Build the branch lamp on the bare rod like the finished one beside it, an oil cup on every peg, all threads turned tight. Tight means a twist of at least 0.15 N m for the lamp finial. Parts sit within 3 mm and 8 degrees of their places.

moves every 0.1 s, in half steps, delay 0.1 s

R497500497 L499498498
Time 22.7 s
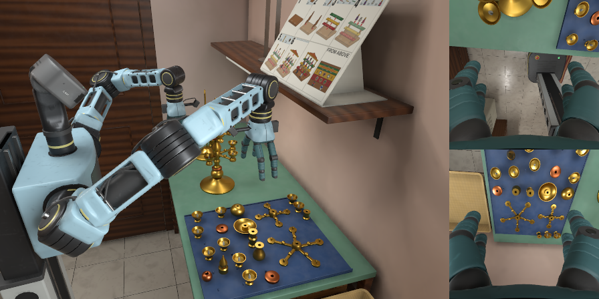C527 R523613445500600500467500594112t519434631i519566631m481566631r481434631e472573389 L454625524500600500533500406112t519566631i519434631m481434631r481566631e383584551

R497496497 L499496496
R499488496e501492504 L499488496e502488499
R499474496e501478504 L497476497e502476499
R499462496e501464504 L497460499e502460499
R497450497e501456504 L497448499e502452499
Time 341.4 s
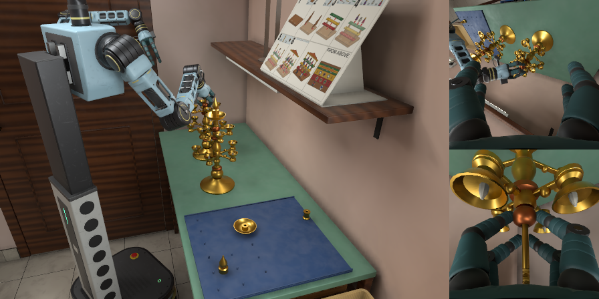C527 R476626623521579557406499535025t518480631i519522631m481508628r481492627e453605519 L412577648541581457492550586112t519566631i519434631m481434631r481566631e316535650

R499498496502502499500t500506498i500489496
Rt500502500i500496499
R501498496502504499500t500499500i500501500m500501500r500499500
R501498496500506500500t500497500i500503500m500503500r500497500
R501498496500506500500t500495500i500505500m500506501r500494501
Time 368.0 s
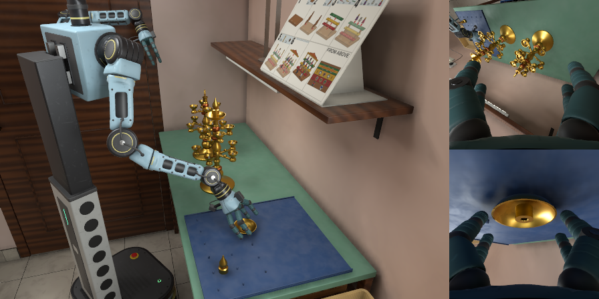C527 R519688470559578482529500596096t518444631i519556631m481555631r481445631e418610474 L412577648541581457492550586112t519566631i519434631m481434631r481566631e316535650

hold
Rt500506500i500495500m500495500r500506500
R499500498500498500500t500512500i500489500m500489500r500512500
Rt500512500i500489500m500489500
R499500498500496500500t500512500i500489500m500489500r500511500
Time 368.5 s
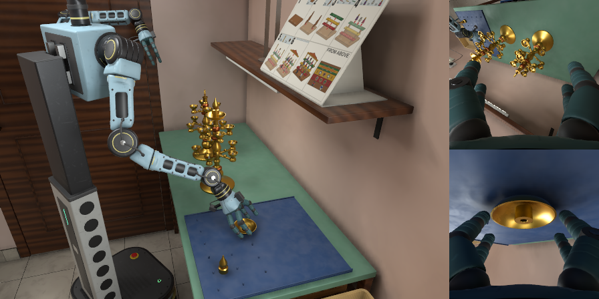C527 R519689470559579482529500596087t518449631i519552631m481552631r481449631e419610474 L412577648541581457492550586112t519566631i519434631m481434631r481566631e316535650

R500500500500496500500t500499500i500489500m500489500r500511500
Rt500502500i500497500m500498500r500502500
R499500498500498500500t500505500i500492500m500495500r500505500
Rt500512500i500489500m500492500r500508500
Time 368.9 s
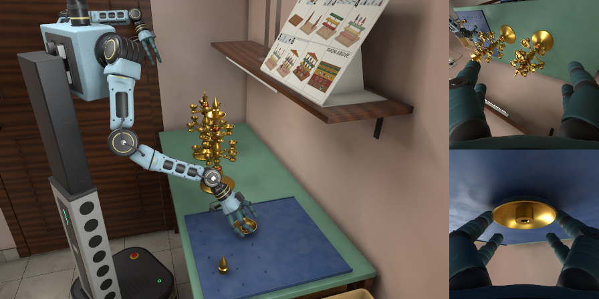C527 R519689470560579483527500596076t518453631i519545631m481540631r481461631e419609473 L412577648541581457492550586112t519566631i519434631m481434631r481566631e316535650

Ri500488500m500491500r500509500
Rt500513499i500483499m500489499r500511499
hold
Ri500482499
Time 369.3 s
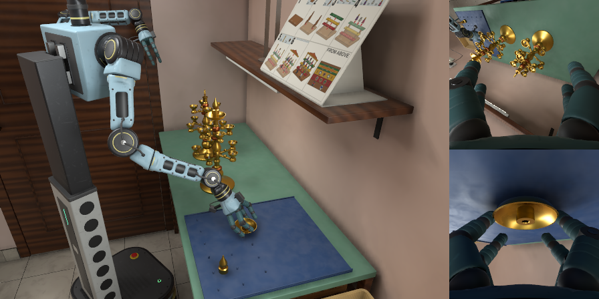C527 R519689470560579484526500597072t519457631i519546631m481533631r481468631e419609473 L412577648541581457492550586112t519566631i519434631m481434631r481566631e316535650

hold
R498496501
Rt500509500i500484499m500501500
R497496499i500485499r500499500
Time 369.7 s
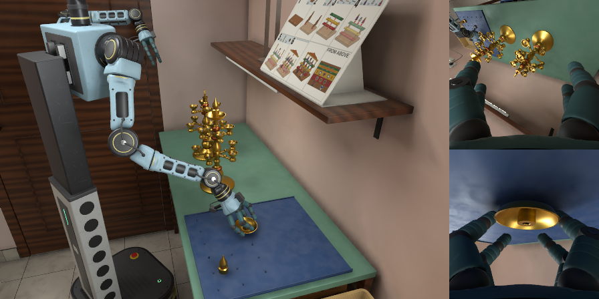C527 R519689470560579484526500597070t519459631i519545631m481528631r481473630e419609473 L412577648541581457492550586112t519566631i519434631m481434631r481566631e316535650

Rt500508500
hold
Rt500510500i500484500r500501500
Rm500499500
R498486501
R498464501i500483499
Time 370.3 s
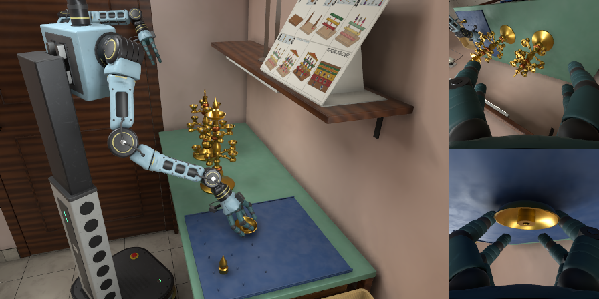C527 R519689470560579484526500597070t519459631i519545631m481529630r481473630e419609473 L412577648541581457492550586112t519566631i519434631m481434631r481566631e316535650

R499434509501496502500
R500406523501490504500e479480465
R500388542502482506500
R500380559502476506500
